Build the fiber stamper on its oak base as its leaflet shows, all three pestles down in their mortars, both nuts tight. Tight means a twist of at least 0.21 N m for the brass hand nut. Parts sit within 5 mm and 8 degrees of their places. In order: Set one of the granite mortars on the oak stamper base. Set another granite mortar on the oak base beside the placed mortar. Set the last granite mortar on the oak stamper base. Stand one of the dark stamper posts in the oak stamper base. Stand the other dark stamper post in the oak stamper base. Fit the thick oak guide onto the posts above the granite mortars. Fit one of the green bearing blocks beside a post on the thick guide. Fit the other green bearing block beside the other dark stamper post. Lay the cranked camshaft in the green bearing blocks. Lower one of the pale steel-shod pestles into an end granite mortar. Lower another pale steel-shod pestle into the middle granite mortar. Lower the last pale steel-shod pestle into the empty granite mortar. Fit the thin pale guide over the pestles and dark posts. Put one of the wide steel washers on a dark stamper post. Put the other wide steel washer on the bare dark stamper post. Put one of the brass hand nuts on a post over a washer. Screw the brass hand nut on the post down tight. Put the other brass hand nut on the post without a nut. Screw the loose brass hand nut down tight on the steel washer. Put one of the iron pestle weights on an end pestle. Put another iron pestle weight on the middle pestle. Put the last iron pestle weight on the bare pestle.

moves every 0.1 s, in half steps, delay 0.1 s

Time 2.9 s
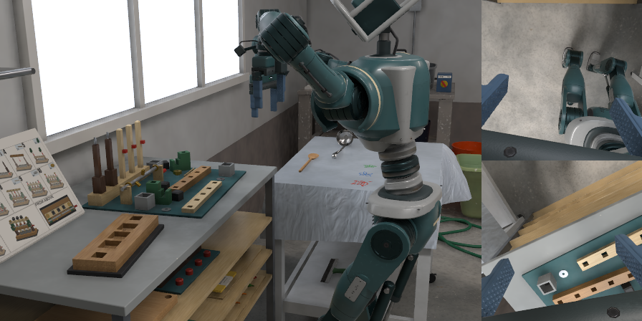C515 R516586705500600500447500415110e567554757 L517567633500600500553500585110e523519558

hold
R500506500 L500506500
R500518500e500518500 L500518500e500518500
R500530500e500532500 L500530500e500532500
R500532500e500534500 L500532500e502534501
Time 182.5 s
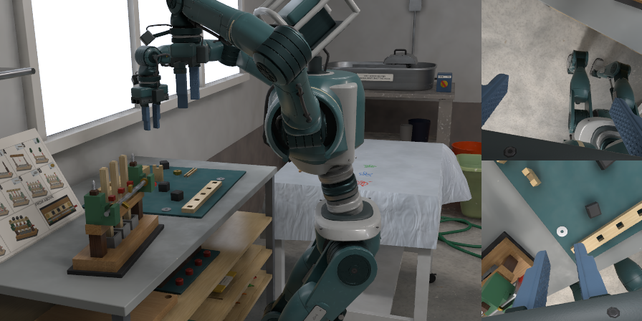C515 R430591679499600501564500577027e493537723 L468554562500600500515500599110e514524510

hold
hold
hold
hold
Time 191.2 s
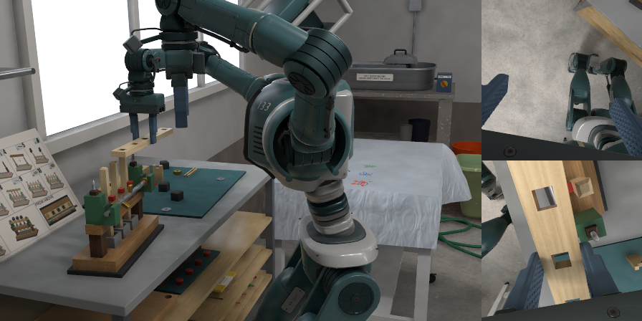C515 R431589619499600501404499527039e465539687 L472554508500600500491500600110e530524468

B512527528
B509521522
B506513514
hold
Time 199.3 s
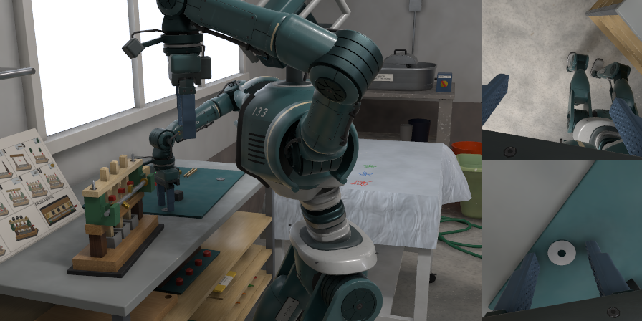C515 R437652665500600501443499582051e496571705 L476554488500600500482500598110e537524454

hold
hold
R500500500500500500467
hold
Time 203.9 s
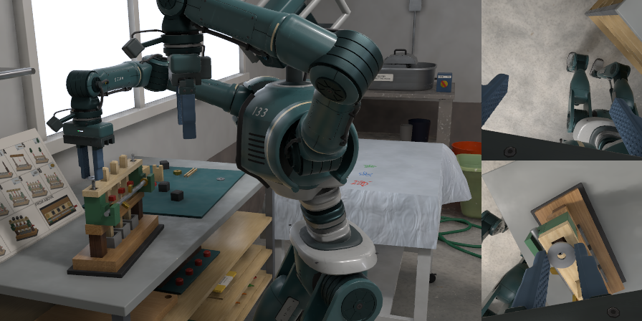C515 R412597566499600500410499543028e441544636 L476554488500600500482500598110e537524454

R500518500
R500520500
R500518500
R500516500
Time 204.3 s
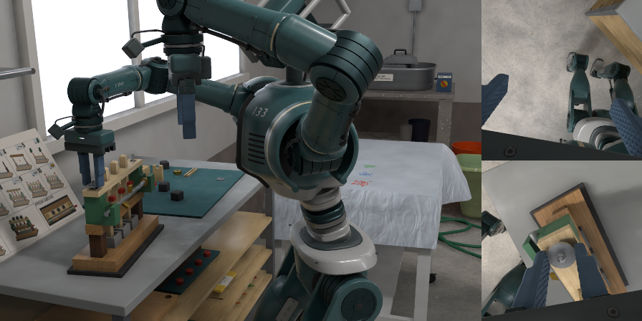C515 R412602566499600500410499543028e440546636 L476554488500600500482500598110e537524454

R500510500
hold
hold
R500504500500500500515
R500504500500500500512
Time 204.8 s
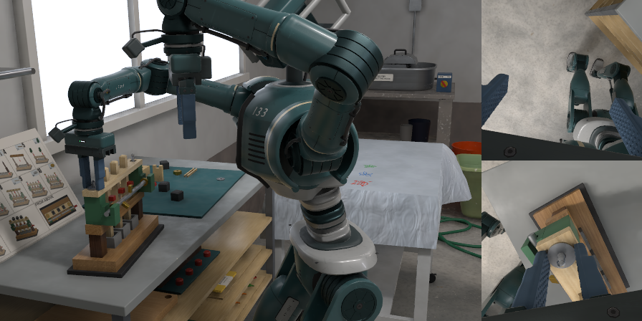C515 R412602566499600500410499543028e440547636 L476554488500600500482500598110e537524454

hold
hold
R500488500
R500464500
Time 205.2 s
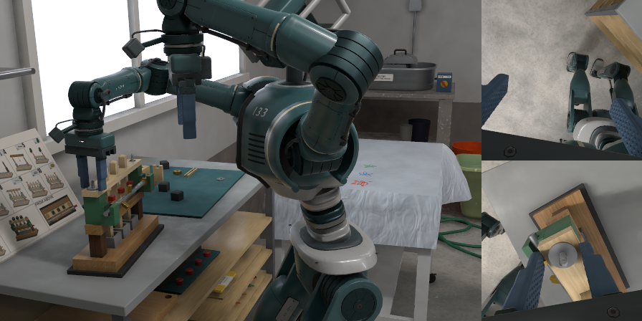C515 R412603566499600500410499543040e440547636 L476554488500600500482500598110e537524454

R500446500
R502444501
R500458500
R500480500
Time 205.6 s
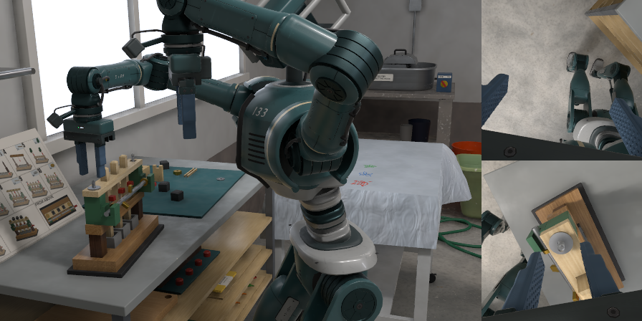C515 R412593566499600500410499543040e441543636 L476554488500600500482500598110e537524454

hold
hold
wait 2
B499497499
B496492497
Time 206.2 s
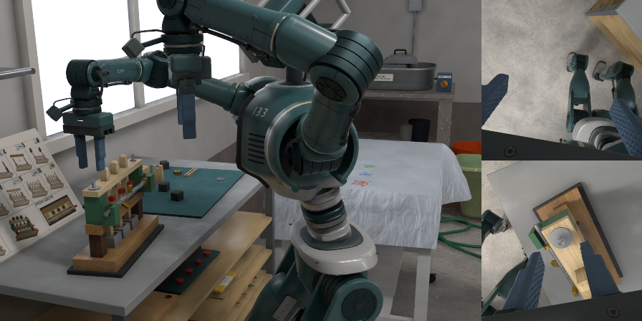C515 R412591566499600500410499543040e441542635 L476554488500600500482500598110e537524454

B494487494
B492483492
B490478490
B487473488
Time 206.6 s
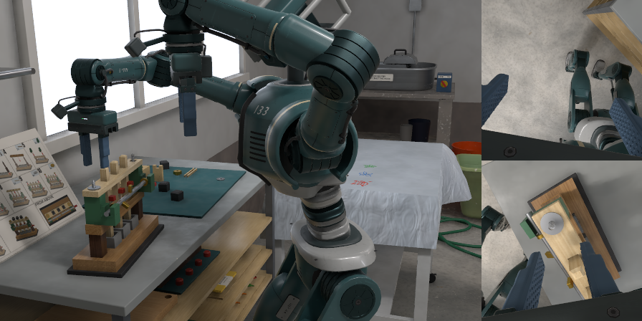C515 R413591575499600500411499545040e445542645 L476554496500600500483500599110e537524462

B485470487
B484468485
B484466484
B483464484
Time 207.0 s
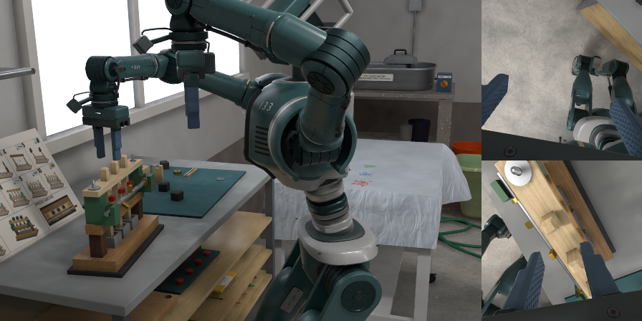C515 R417591591499600500412499548040e450542659 L477553511500600500487500599110e536524473

B482463484
B483464484
B483465484
B484467485
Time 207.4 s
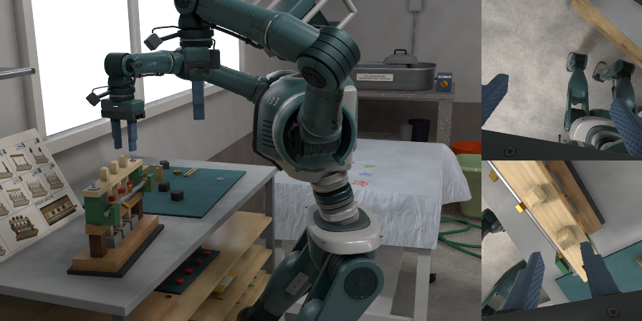C515 R423591614499600500415499552040e459542680 L478553531500600500492500600110e536524490

B485469486
B487472487
B488475489
B490479491
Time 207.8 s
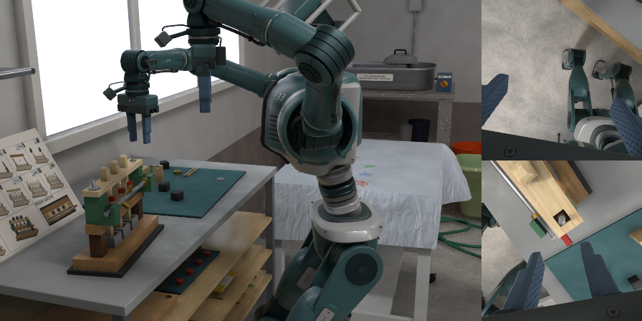C515 R429591636499600500417499556040e470542701 L481553549500600500497500600110e536524508

B493485493
B495490495
B497495497
hold
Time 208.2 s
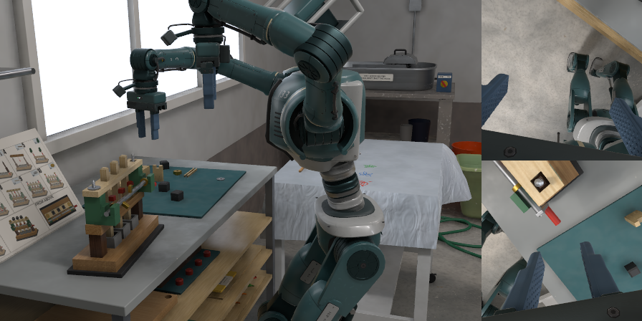C515 R432591644499600500418499558040e473542707 L482553557500600500498500600110e537524512

hold
hold
hold
hold
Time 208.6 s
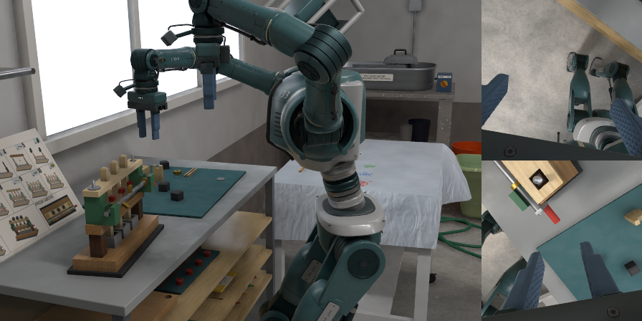C515 R432591644499600500418499558040e473542707 L482554557500600500499500600110e537524513

R510510524500506500510
R517520551500512500500
R525528574500518500500
R531532584500522500500
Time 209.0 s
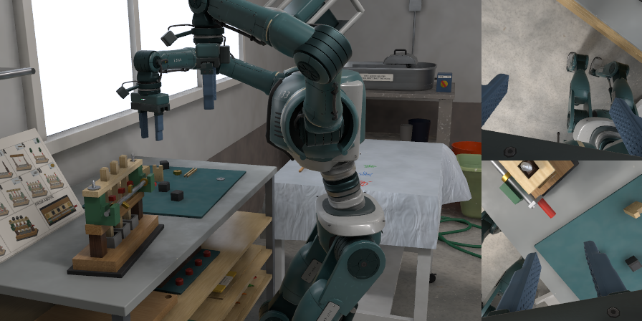C515 R435593651499600500422499563050e476543717 L482554557500600500499500600110e537524513

R535534589501522498500
R534534590499522497500
R535536589498522499500
R537536590500522500500
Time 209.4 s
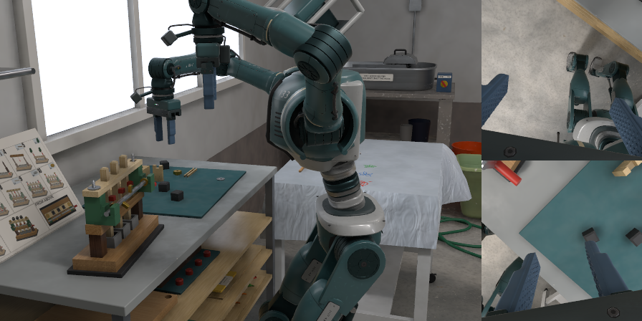C515 R441600668499600500432499573050e482546731 L482554557500600500499500600110e537524513

R537534590501522498500e557518569
R536534587501522498500e560518564
R537534585501522498500
R539534589502522501500
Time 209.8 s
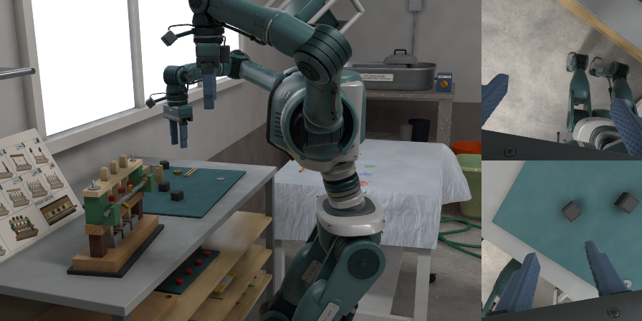C515 R449608687499600500445500584050e495551747 L482554557500600500499500600110e537524513

R539536589500522500500
R540536587501522498500
R541534585501522498500
R540534584500522500500
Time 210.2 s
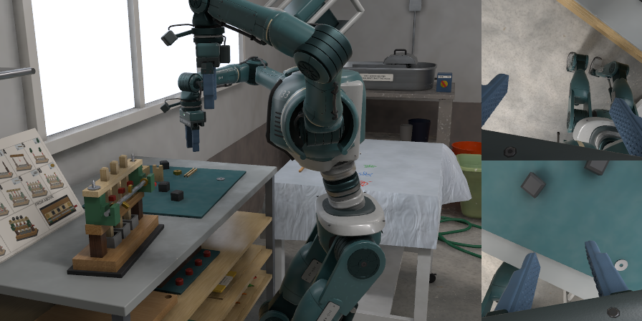C515 R457615707500600500460500592050e512559760 L482554557500600500499500600110e537524513

R541534585500522500500
R544534585501522498500
R544534585503522499500
R543536582502520501500
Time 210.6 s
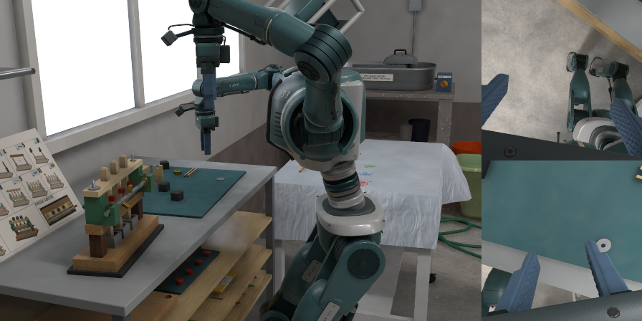C515 R467623725500600500476500597050e530567766 L482554557500600500499500600110e537524513

R540546575500518500500
R533556564500518500500
R521558540
R509550517501504498500
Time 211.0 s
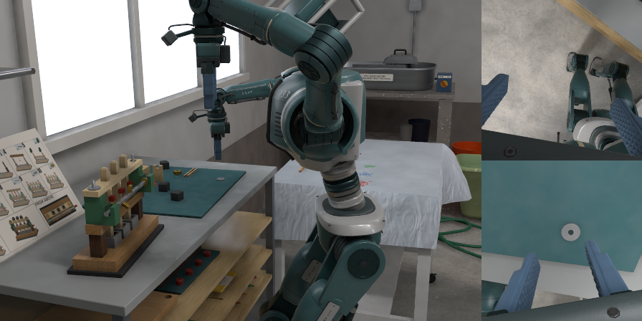C515 R475633742500600500490500600050e546572767 L482553557500600500499500600110e537524513

R501528503e497504498
R500510500e500506500
hold
hold
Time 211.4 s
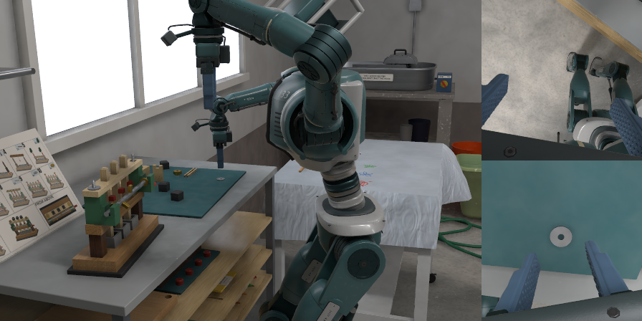C515 R477640744500600501492499600050e547573767 L482554557500600500499500600110e537524513

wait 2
R498500499
hold
R498500499
hold
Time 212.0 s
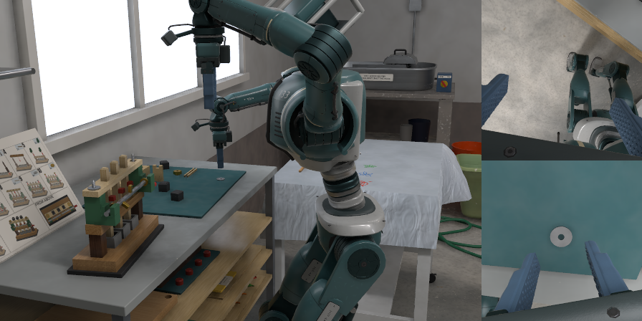C515 R476640744500600501492499600050e547573767 L482554557500600500499500600110e537524513

hold
R501520498501500503500
R501542498
R501552498
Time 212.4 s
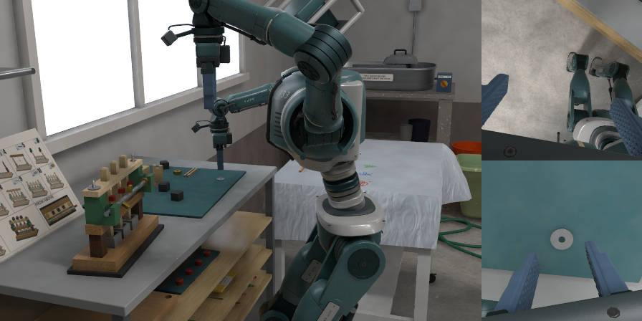C515 R476643743499600501492499600050e547573767 L482554557500600500499500600110e537524513

R500548500
R500536500
R499524502
hold
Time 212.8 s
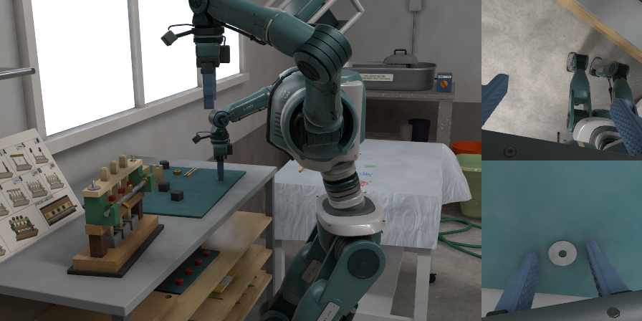C515 R476652743499600501492499600050e544572767 L482554557500600500499500600110e537524513

hold
R500502500
R500502500500500500469
hold
hold
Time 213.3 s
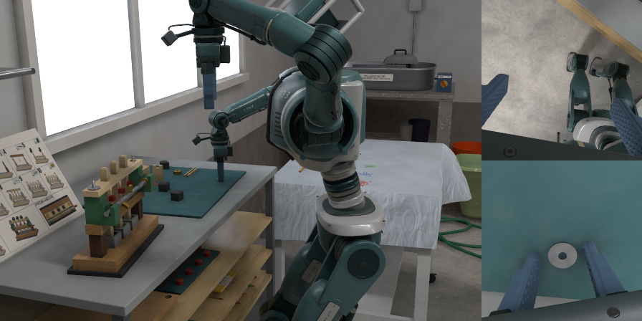C515 R476653743499600501492499600037e543572767 L482554557500600500499500600110e537524513

hold
hold
hold
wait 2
R497474494
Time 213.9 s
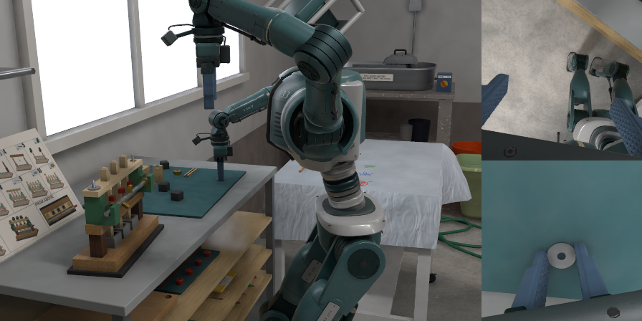C515 R476653743499600501492499600028e543572767 L482554557500600500499500600110e537524513

R491446483500498500500
R479434460500494500500
R466438437500492500500
R456446423501490498500
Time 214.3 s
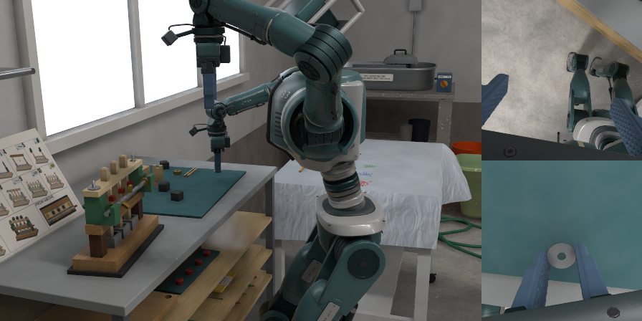C515 R472640735499600501489499599028e539571767 L482553557500600500499500600110e537524513

R456454415501488498500
R454456414500488500500e412466480
R454454414499488502500e412458473
R454454414499488502500e413460467
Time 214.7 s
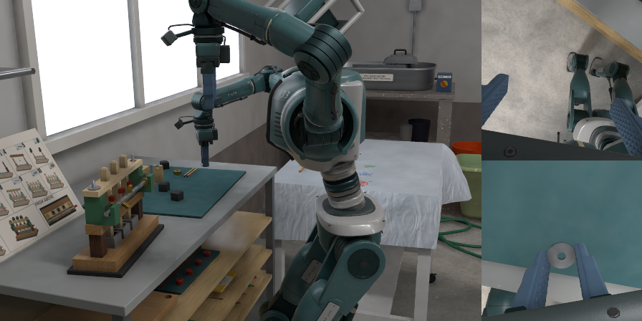C515 R462630717499600501480498598028e520564763 L482554557500600500499500600110e537524513

R459456415498490499500
R459456415498490499500
R457456414500488500500
R458456412500488500500
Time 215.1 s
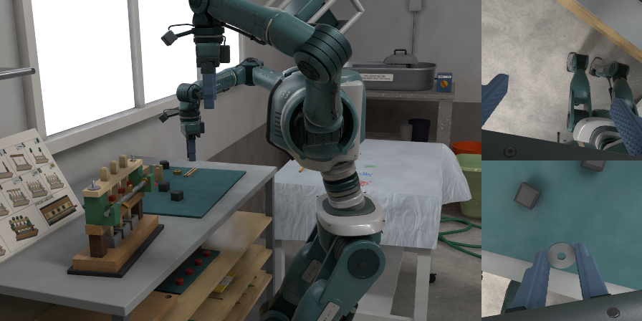C515 R453620698499600501472499596028e502556754 L482554557500600500499500600110e537524513

R460456413499488502500
R460456413499488502500e438466435
R460454413500488500500e440464427
R461454411500488500500
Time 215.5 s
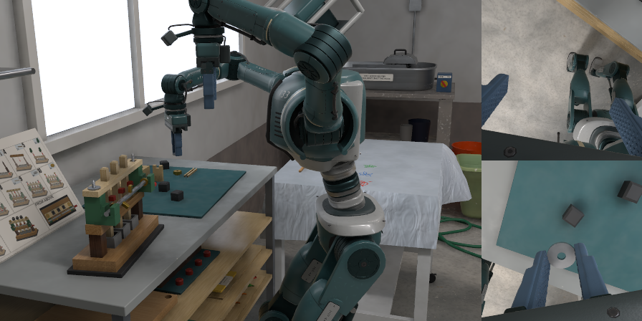C515 R444610679499600501463499593028e488549740 L482553557500600500499500600110e537524513

R461456411499488502500
R461456411499488502500
R462454412500490500500
R462456412500490500500
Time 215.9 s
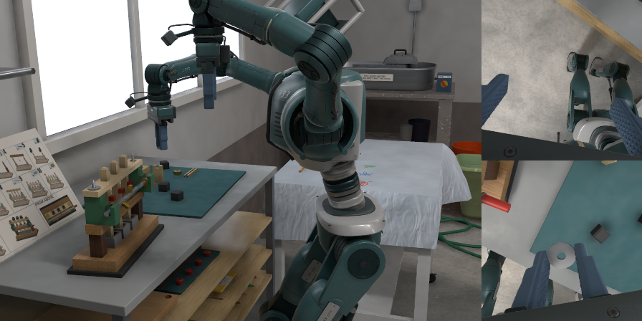C515 R435600659499600501455499589028e477545722 L482554557500600500499500600110e537524513

R463456410500488500500
R464454409499488502500
R466458410499488502500
R465468411499488502500
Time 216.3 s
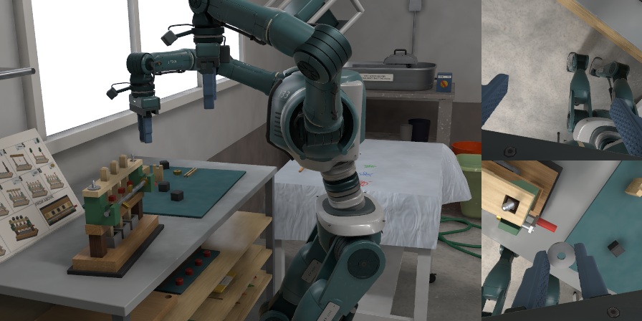C515 R429592642500600501449499586028e473542706 L482554557500600500499500600110e537524513

R468486415500490500500
R477514443500494500500
R489538475499496502500
R495532497
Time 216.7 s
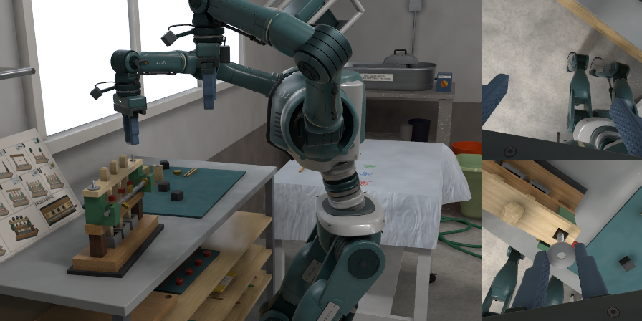C515 R423591627500600501443499582028e470544686 L482554557500600500499500600110e537524513

hold
R500502500
hold
hold
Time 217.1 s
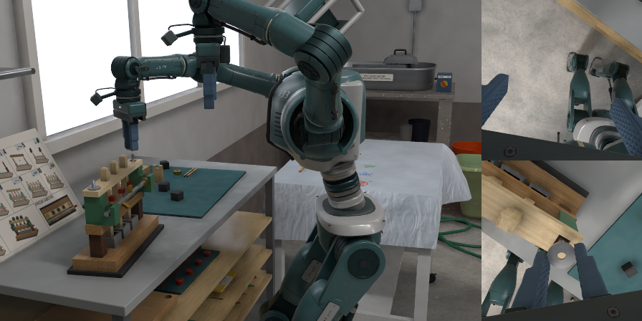C515 R423594627499600500443499582028e470546686 L482554557500600500499500600110e537524513

hold
R502510501
R503518502
R502522501
R500520500
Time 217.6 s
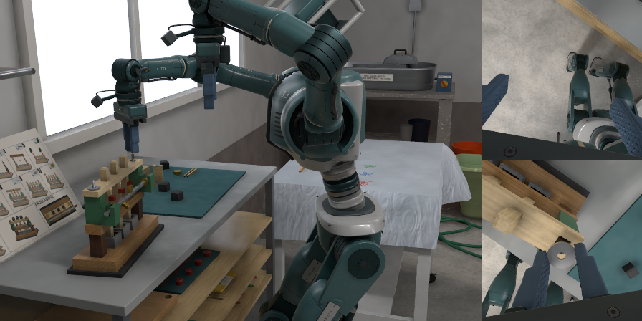C515 R423596627499600500443499582028e469546687 L482554557500600500499500600110e537524513

R500518500
R500516500
R500518500
R500518500
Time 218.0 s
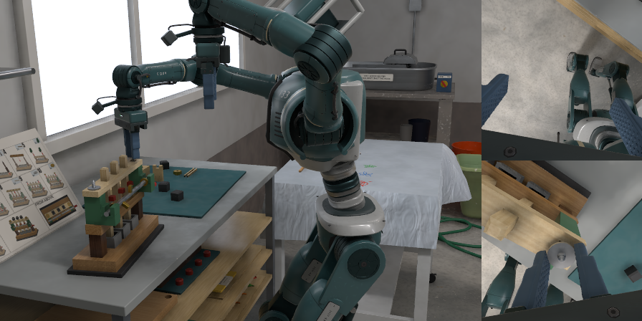C515 R423601627499600500443499582028e469549687 L482554557500600500499500600110e537524513

hold
hold
hold
R500502500501500498515
